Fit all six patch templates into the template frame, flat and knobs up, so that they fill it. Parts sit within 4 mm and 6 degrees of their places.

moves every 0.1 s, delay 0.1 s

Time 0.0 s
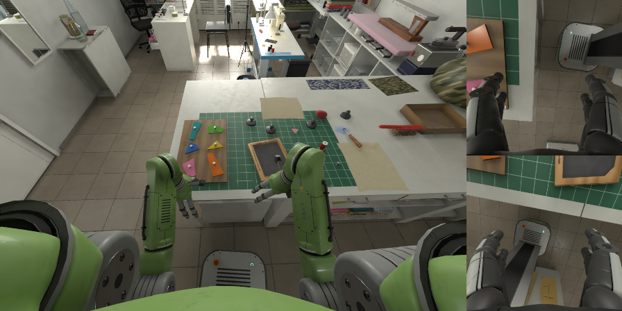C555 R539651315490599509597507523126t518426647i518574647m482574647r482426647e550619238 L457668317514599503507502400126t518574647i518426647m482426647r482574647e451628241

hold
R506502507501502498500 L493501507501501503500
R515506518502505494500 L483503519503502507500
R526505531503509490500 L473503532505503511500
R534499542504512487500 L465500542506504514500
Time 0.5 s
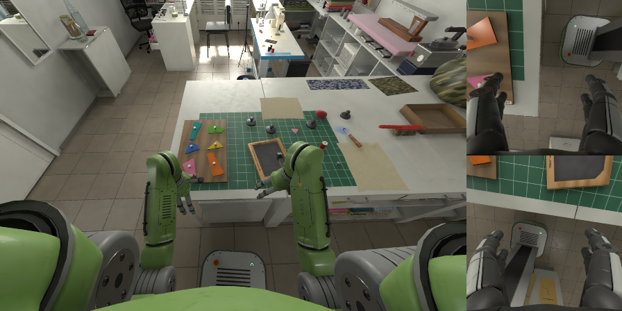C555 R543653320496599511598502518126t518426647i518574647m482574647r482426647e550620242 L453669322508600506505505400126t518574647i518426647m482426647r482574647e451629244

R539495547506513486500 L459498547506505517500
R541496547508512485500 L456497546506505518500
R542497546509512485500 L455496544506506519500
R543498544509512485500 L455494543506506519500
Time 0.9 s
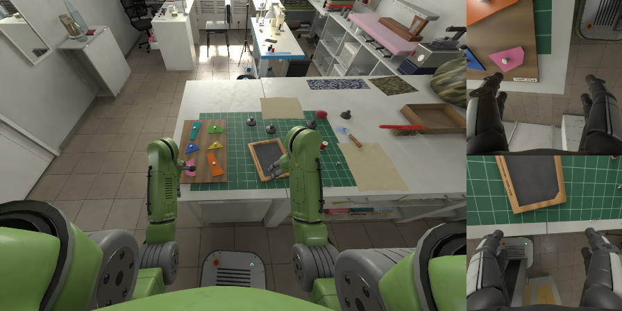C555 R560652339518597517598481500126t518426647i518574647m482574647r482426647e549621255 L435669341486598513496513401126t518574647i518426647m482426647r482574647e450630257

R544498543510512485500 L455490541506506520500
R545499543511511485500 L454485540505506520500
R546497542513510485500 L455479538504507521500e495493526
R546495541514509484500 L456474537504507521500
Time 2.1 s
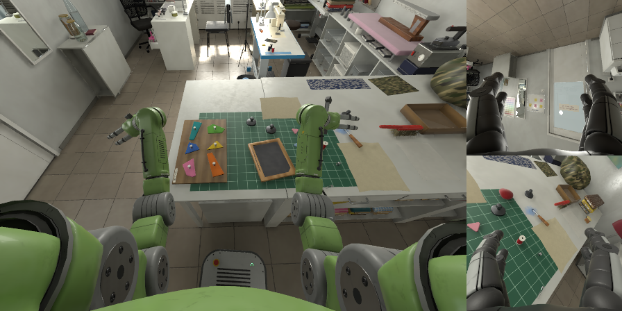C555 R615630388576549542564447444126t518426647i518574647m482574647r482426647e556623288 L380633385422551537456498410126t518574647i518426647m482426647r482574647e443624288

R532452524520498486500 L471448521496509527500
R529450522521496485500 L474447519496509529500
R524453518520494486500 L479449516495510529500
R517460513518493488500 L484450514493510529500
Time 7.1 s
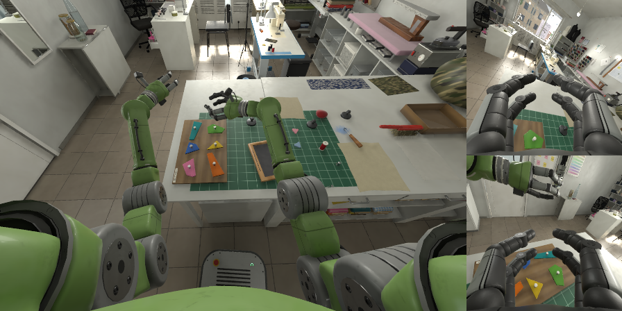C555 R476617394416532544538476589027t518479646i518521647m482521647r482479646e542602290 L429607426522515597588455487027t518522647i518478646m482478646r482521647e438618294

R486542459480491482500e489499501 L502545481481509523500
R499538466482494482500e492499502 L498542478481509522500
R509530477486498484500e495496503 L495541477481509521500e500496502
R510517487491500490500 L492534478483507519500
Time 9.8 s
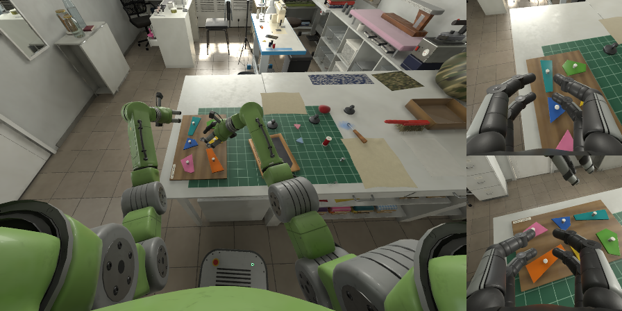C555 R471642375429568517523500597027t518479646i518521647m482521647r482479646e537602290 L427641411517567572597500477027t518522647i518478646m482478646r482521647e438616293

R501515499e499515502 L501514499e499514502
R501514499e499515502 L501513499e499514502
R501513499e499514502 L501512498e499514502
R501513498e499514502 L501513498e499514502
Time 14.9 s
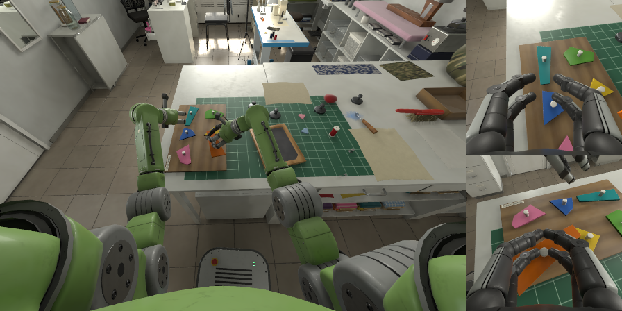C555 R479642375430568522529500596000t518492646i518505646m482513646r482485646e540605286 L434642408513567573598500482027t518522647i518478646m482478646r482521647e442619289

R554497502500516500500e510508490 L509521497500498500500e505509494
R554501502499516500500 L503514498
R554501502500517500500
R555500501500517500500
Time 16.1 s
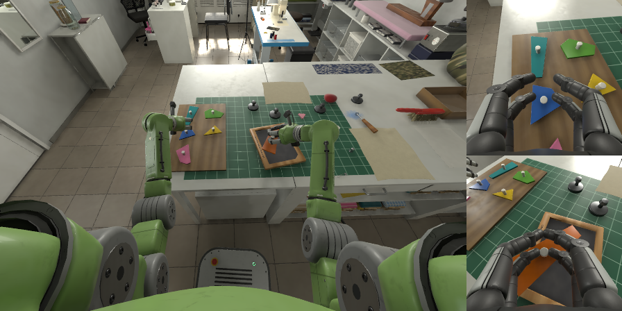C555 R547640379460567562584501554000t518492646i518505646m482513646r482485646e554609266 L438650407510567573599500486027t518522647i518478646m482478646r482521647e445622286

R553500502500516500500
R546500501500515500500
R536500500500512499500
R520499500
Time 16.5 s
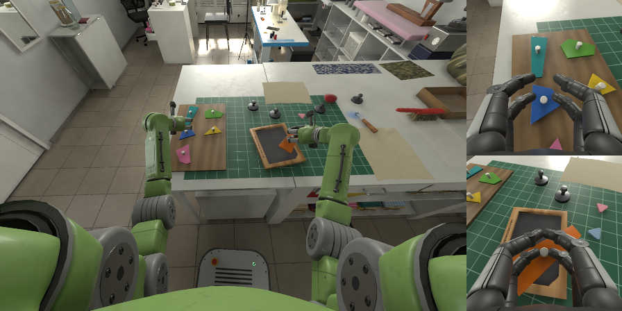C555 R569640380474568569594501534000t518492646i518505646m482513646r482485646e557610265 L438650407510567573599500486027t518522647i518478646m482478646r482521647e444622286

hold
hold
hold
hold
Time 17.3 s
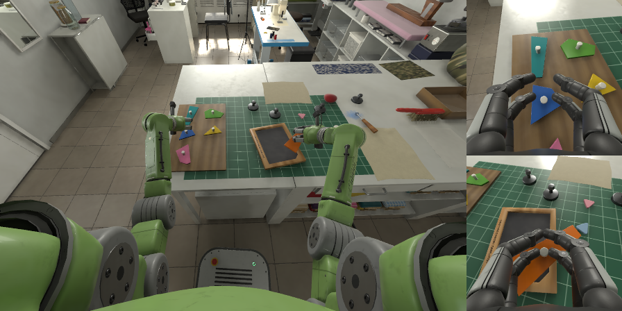C555 R574640380478568570596500529000t518492646i518505646m482513646r482485646e558610265 L438650407510567573599500486027t518522647i518478646m482478646r482521647e444622286

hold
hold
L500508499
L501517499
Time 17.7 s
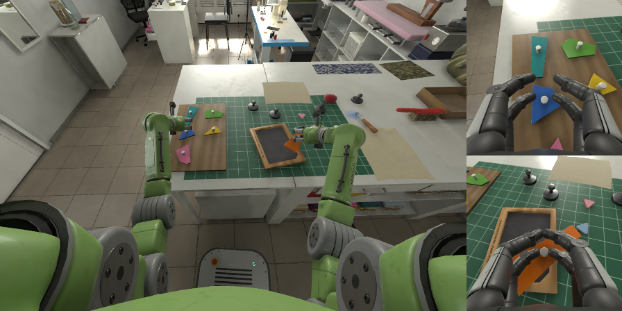C555 R574640380478568570596500529000t518492646i518505646m482513646r482485646e558610265 L438650407510567573599500486027t518522647i518478646m482478646r482521647e444622286

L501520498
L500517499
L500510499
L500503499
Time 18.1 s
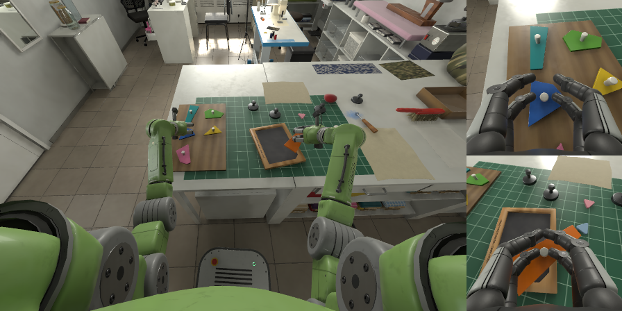C555 R574640380478568570596500529000t518492646i518505646m482513646r482485646e558610265 L438658407510568573599500486027t518522647i518478646m482478646r482521647e445624285

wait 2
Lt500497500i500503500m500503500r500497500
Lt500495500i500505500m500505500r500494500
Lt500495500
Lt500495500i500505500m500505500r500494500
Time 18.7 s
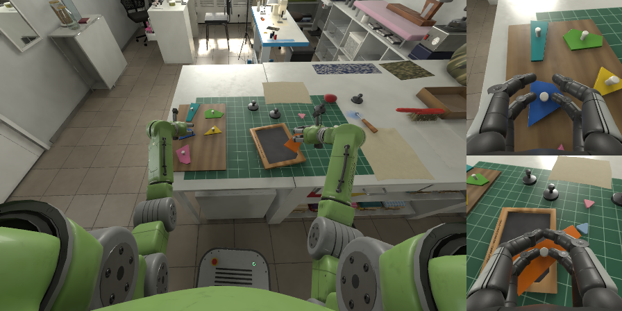C555 R574640380478568570596500529000t518492646i518505646m482513646r482485646e558610265 L438658407510567573599500486022t518519647i518481647m482481647r482519647e445625285

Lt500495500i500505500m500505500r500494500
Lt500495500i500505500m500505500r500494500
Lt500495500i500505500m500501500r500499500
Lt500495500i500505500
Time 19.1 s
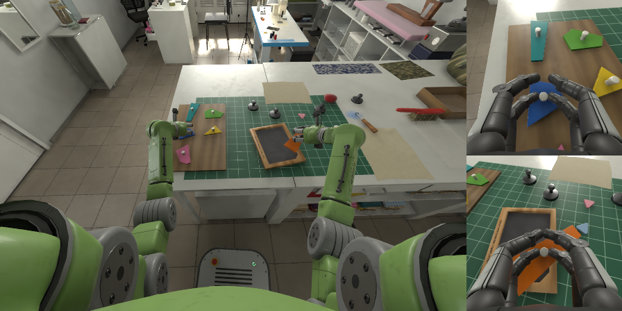C555 R574640380478568570596500529000t518492646i518505646m482513646r482485646e558610265 L438658407510567573599500486010t518512647i518486647m482485647r482514648e445625285

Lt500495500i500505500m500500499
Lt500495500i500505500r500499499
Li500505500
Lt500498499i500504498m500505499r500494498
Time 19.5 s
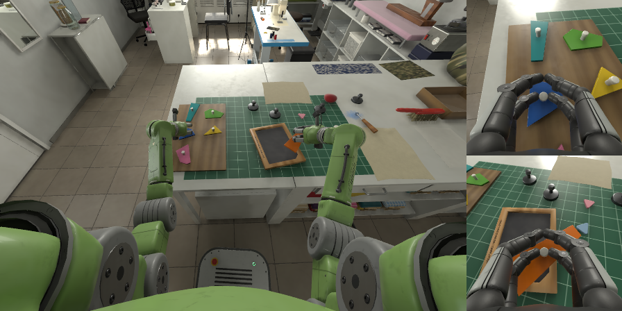C555 R574640380478568570596500529000t518492646i518505646m482513646r482485646e558610265 L438658407510567573599500486000t518506647i518492647m482484647r482514647e445625285

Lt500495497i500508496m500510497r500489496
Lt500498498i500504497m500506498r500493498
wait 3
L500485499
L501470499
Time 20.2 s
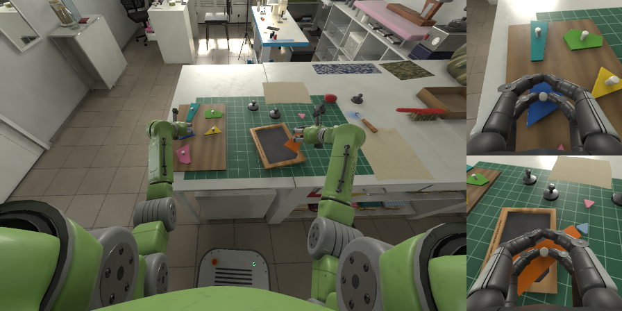C555 R574640380478568570596500529000t518492646i518505646m482513646r482485646e558610265 L438658407510568573599500486000t518506646i518493646m482485647r482513647e445625285

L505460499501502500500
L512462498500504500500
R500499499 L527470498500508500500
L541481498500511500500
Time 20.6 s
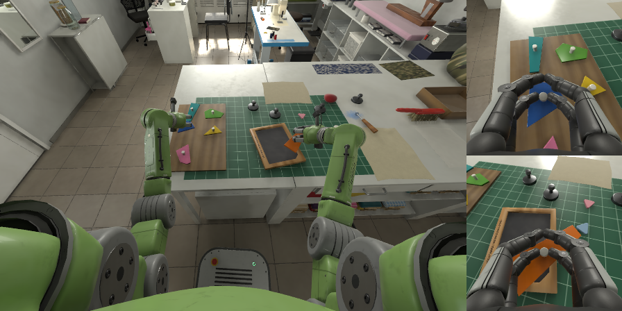C555 R574640380478568570596500529000t518492646i518505646m482513646r482485646e558610266 L442643407513567573598500482000t518506646i518493646m482485646r482513647e445621287

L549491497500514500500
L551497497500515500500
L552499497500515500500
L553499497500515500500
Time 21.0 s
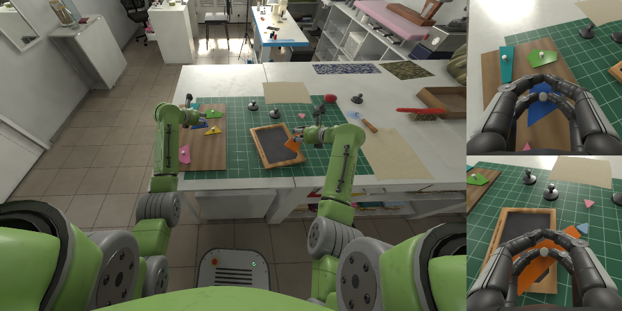C555 R574640380478568570596500529000t518492646i518505646m482513646r482485646e558610266 L462640406527567569593501463000t518506646i518493646m482485646r482513647e448619288

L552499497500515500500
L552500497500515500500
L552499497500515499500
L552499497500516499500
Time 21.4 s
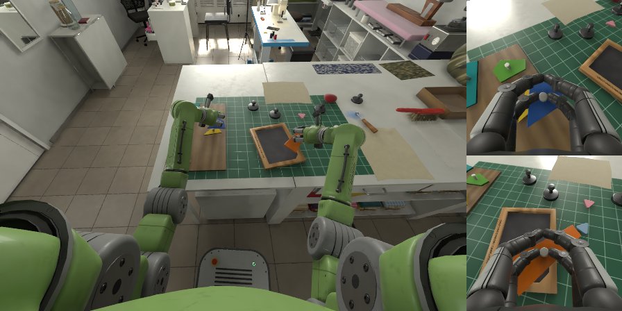C555 R574640380479568570596500529000t518492646i518505646m482513646r482485646e558610266 L485640405540567562583501444000t518506646i518493646m482485646r482513647e453617291

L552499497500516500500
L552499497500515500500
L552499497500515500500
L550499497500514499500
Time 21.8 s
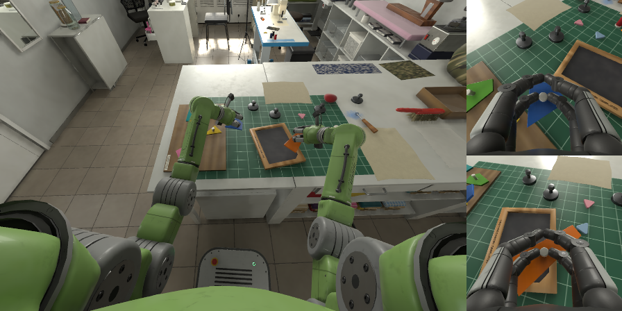C555 R574640380479568570596500529000t518492646i518505646m482513646r482485646e558610265 L508640404553568551569501427000t518506646i518493646m482485646r482513647e459614296

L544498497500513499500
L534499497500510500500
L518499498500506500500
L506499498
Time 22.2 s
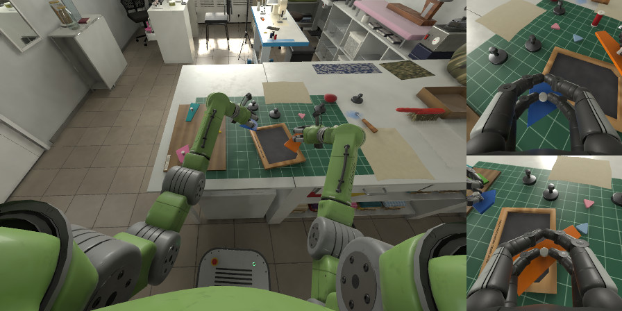C555 R574640380478568570596500529000t518492646i518505646m482513646r482485646e558610265 L525640402561568541556501417000t518506646i518493646m482485646r482513647e465610302

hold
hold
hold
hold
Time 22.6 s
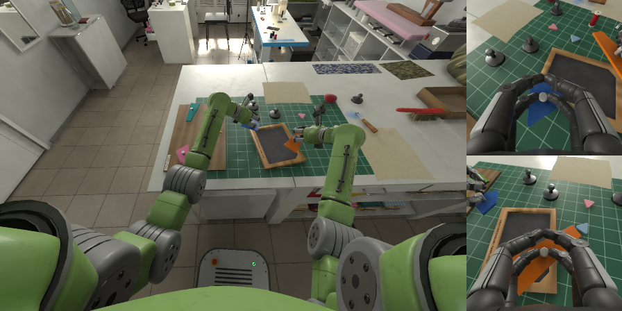C555 R574640380478568570596500529000t518492646i518505646m482513646r482485646e558610265 L526640402561568541555501416000t518506646i518493646m482485646r482513647e466610303

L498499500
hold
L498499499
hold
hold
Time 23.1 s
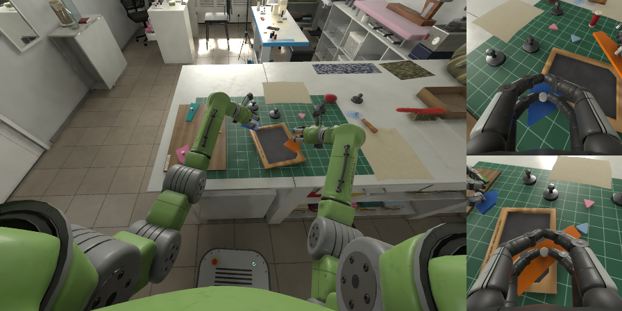C555 R574640380478568570596500529000t518492646i518505646m482513646r482485646e558610265 L525640403561568541555501416000t518506646i518493646m482485646r482513647e466610303

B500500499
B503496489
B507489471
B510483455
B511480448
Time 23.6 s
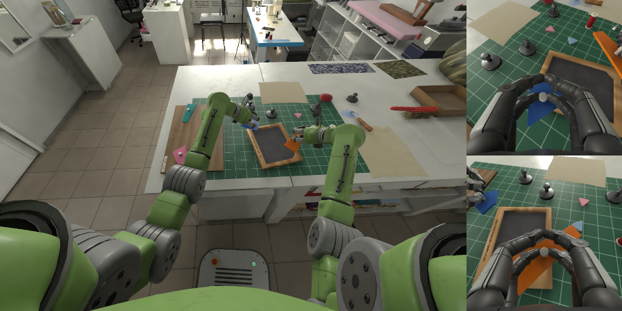C555 R574639381479568570596499529000t518492646i518505646m482513646r482485646e560610266 L526640403562567541555500416000t518506646i518493646m482485646r482513647e468610304

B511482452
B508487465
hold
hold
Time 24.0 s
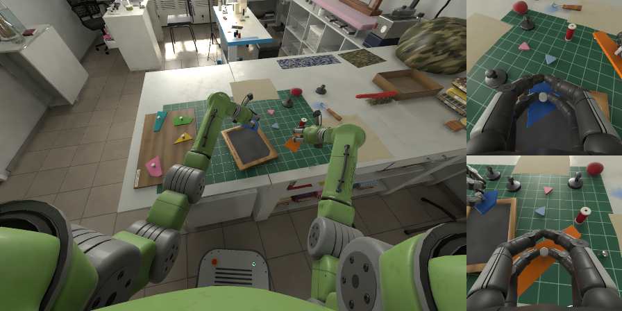C555 R573641380478568570596501529000t518492646i518505646m482513646r482485646e555610264 L524640402561568541555501416000t518506646i518493646m482485646r482513647e463610302

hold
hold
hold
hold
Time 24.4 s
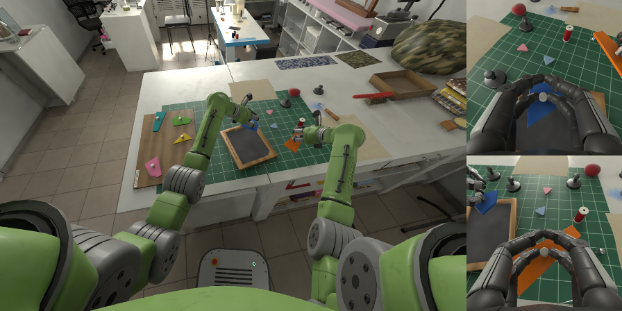C555 R574639380479568570596500529000t518492646i518505646m482513646r482485646e559610266 L525639403562567541555501417000t518506646i518493646m482485646r482513647e467610304

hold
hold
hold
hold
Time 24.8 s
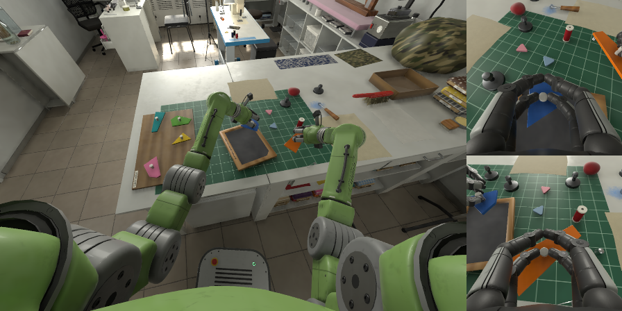C555 R573640380478568570596500529000t518492646i518505646m482513646r482485646e557610265 L525640402561568541555501416000t518506646i518493646m482485646r482513647e465610303

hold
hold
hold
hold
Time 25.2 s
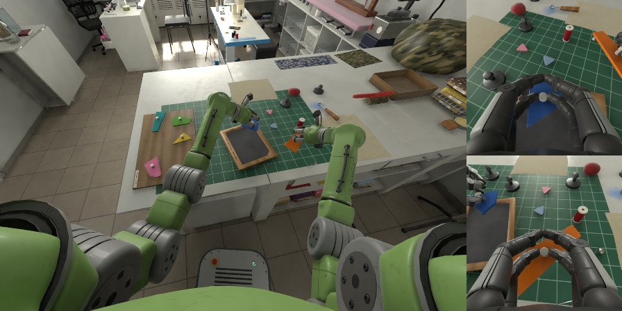C555 R574640380478568570596500529000t518492646i518505646m482513646r482485646e558610265 L525640403561568541555501416000t518506646i518493646m482485646r482513647e466610303

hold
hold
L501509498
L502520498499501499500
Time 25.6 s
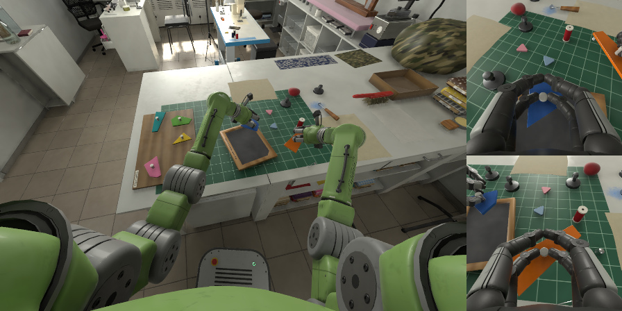C555 R574640380478568570596500529000t518492646i518505646m482513646r482485646e558610265 L525640403561567541555501416000t518506646i518493646m482485646r482513647e466610303

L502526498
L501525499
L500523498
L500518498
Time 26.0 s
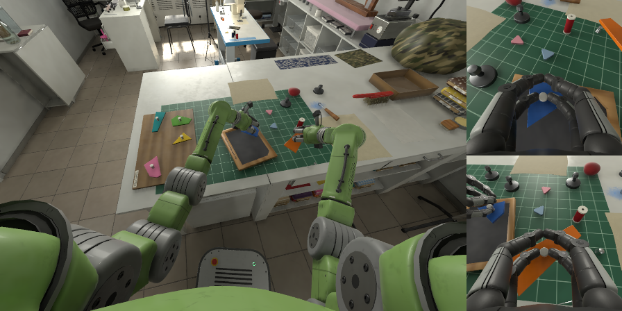C555 R574640380478568570596500529000t518492646i518505646m482513646r482485646e558610265 L526651402562568539554499416000t518506646i518493646m482485646r482513647e466613303

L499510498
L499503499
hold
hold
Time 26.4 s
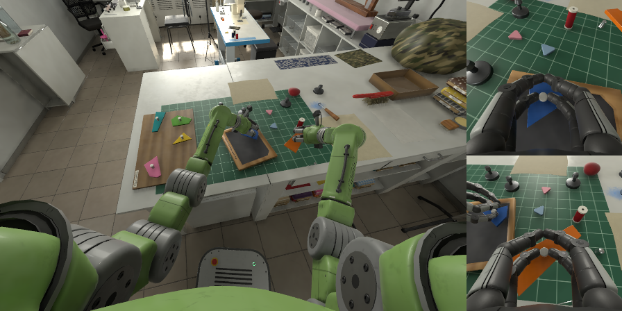C555 R574640380478568570596500529000t518492646i518505646m482513646r482485646e558610265 L526655402562567540554499416000t518506646i518493646m482485646r482513647e466614303

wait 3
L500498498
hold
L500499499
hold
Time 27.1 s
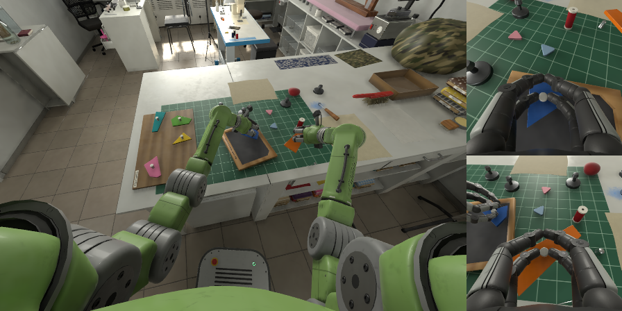C555 R574640380478568570596500529000t518492646i518505646m482513646r482485646e558610265 L526655402562567540554499416000t518506646i518493646m482485646r482513647e466614303

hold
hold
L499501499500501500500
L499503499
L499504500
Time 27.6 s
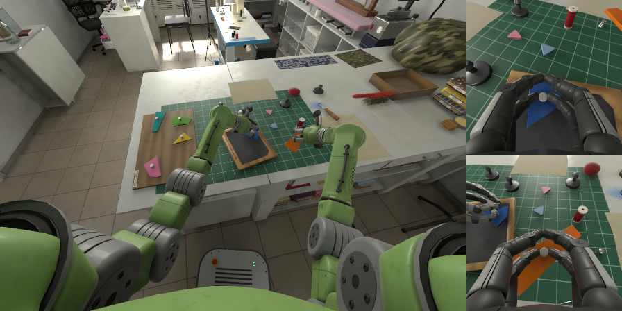C555 R574640380478568570596500529000t518492646i518505646m482513646r482485646e558610265 L526656402562568539554499416000t518506646i518493646m482485646r482513647e466614303

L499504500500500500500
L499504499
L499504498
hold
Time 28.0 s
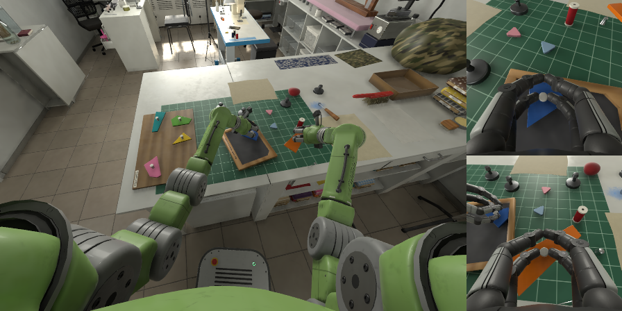C555 R574640380478568570596500529000t518492646i518505646m482513646r482485646e558610265 L526658402562568539553499416000t518506646i518493646m482485646r482513647e466614303

hold
L499500499
hold
Li500503499
Lt500502500i500499500m500502499r500498499
Lt500510501i500491501m500497500r500504500
Lt500514501i500486501m500494500r500508500
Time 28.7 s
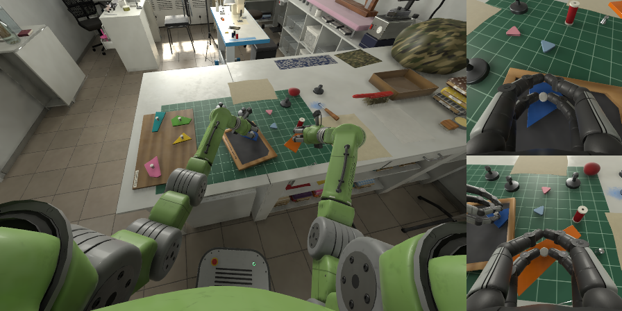C555 R574640380478568570596500529000t518492646i518505646m482513646r482485646e558610265 L526658402562568539553499416000t518508646i518492646m482485646r482513647e466615303

Lt500512500m500494500r500508499
Lr500506500
hold
Lr500501500
